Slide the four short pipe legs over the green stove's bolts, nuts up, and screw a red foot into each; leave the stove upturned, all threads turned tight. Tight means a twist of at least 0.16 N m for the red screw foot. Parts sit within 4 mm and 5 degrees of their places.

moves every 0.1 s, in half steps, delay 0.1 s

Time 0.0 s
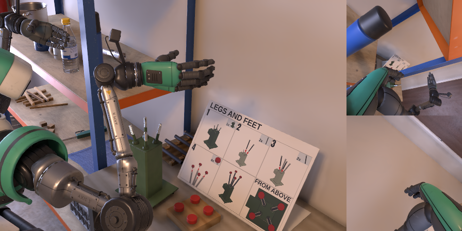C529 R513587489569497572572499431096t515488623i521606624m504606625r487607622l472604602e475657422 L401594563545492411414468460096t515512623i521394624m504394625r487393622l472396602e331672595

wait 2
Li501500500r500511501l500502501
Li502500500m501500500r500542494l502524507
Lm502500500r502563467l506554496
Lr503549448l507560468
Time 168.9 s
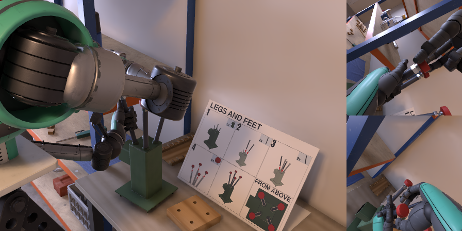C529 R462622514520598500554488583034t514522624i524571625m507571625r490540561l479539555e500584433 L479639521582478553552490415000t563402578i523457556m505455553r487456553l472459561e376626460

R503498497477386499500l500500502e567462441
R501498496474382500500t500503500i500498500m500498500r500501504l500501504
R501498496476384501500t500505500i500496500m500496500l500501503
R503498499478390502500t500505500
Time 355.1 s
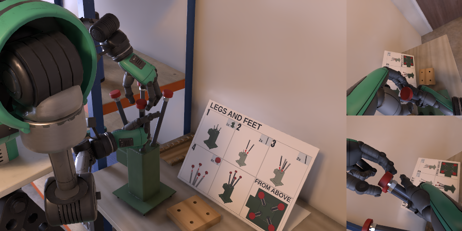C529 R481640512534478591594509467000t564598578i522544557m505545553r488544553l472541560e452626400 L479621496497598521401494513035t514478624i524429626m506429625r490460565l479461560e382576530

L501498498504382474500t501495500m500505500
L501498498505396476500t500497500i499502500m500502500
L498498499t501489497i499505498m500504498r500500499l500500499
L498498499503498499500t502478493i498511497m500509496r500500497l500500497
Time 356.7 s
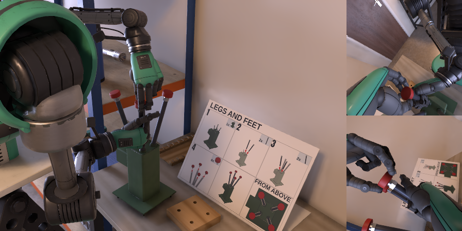C529 R481640512535478591594509466000t564597578i522543557m505545554r488544553l472541561e452625401 L479621496498598521486479597025t515472624i524432625m506433625r490459557l478459551e401570525

L499500502498616525500t502498500i500502500m500502499r500501500e599478441
L497500501497606523500t502501500i500498500m500500499l500501501e587466445
L497498501498568514500t501501500i500498500m500499500r500501500
L499498504500528506500t500502500i500497500m500499500
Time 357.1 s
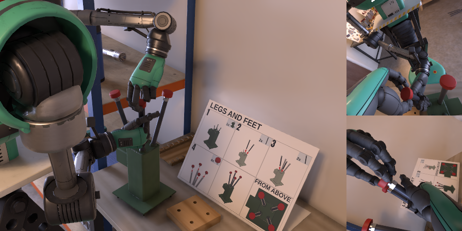C529 R481640512535478591594509466000t564597578i522543557m505545554r488544553l472541561e452625401 L479621496498598520553484583026t517473624i524431626m506433625r490459557l478459551e415567516

Lt500502500m500499500
Lm500499499
hold
hold
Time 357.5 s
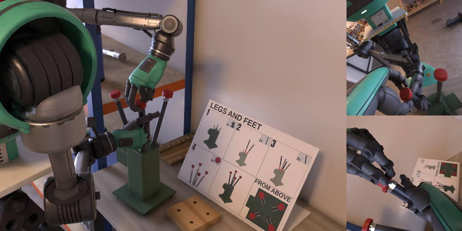C529 R481640512535478591594509466000t564597578i522543556m505545553r488544553l472541561e452626400 L479621496498598521563486576032t517476624i524428626m506430624r490459557l478459552e418565514

L498500499502454490500
L498500499503408482500
L497500503503382475500t500501500r500500502l501500501e405514565
L497498501502382475500m500500501
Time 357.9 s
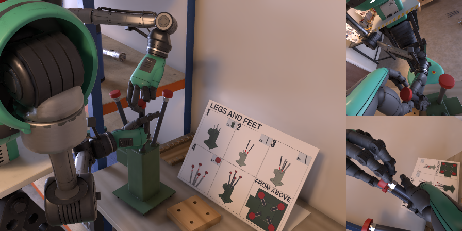C529 R481640512535478591594510467000t564597578i522543556m505545553r488544553l472541560e452626400 L479621496497598521538481591032t517476624i524428626m506430624r490459557l478459552e412567519

L498498499502382473500l500500502
L498498499502380473500r500500502
L498498499502382473500l500501501
L497500497502386475500t499501500r500500502
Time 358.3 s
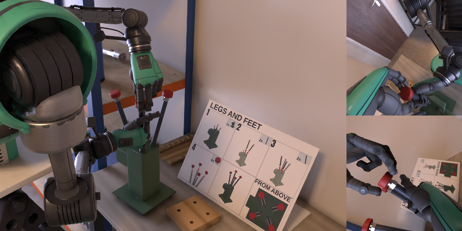C529 R481640512535478591594509467000t564597578i522543556m505545553r488544553l472541560e452626400 L479621497497597522448479583033t517476624i524428626m506430625r490460560l478459554e388569530

L498500495502386475500l501500501e445542502
L499498497502384473500m501499500r500500502l501500502e468562489
L501498498502380473500t499501500r500500502l501501504
L500498500504380474500t499499500i500503499m500501500r500500505l500501504
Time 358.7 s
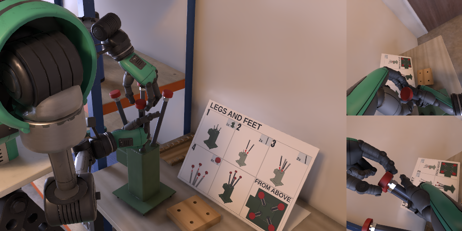C529 R481640512535478591594509467000t564597578i522543556m505545553r488544553l472541560e452626400 L479621496497598521402492519034t516477624i524428626m506430625r490460562l479460556e382578529

L501498498504380474500t499496500i500506499m500504500
L501498498506386474500i500505500
L501498498505426483500i499500500m500501500
L499500497504480495500t502482495i499506498m500507497r500500498l500500499
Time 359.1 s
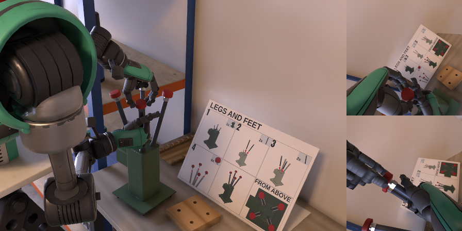C529 R481640512535478591594509467000t564597578i522543556m505545553r488544553l472541560e452626400 L479621496498598520418509444028t514476624i524433625m506433625r490460566l479461559e391587523

L498500499501538509500t505467488i498514495m499514494r500500497l501500497e477478519
L497500501497580518500t505463484i498517494m499515493
L497498501495602522500t504467486i498517495m500514494r500500497l501499497
L498500499495608522500t501468487i498519495m500513495r500500497
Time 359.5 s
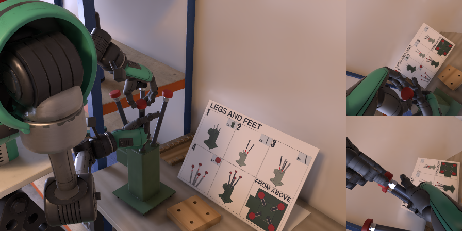C529 R481640512535478591594510467000t564598578i522543557m505545554r488544553l472541560e452626400 L479621496497598521404503472022t518471623i523432625m505436623r490460563l479461556e384581527

L499500497495610522500t497472489i499519495m500511496l500500498
Rl500500498 L498500495495610522500t494477491i500515496m500508497r500500497l500500498
L497500497495610522500t493482494i500512497m501505498l500500498
L497500497495610524500t491489496i500508498m501502499r500499497l500499498
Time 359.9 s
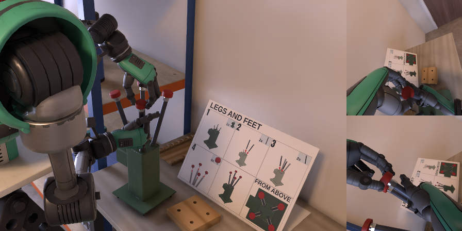C529 R481640512535478591594510466000t564597578i522543557m505545554r488544553l472541561e452626400 L479620497497597522411488543022t520471624i523431625m505436624r491460560l479460554e383574530

L497500497495610524500t491493498i500506499m501501500l500499498
L497502497494610526500t494495499i500506499m501500500r499499498
L497502497494610526500t497493499i500510498m501501500r499499499l500499499
L494500498497610525500t500493498i500510498m500502500
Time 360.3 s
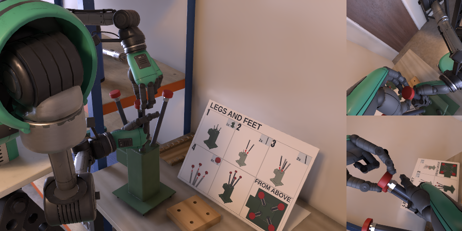C529 R481640512535478591594509466000t564597578i522543557m505545553r488544553l472541560e451626400 L480620496498598521467479592023t512471623i524431626m506435624r490459557l479459551e397572526

L496500500497610525500t501497499i500503500m500502500e594478454
L496500500497606523500t500499499i499498500m500501499r501501501l500501501
L496500500498572516500t500501500i499498500m500499500
L495500502501532509500i500497500m500498500
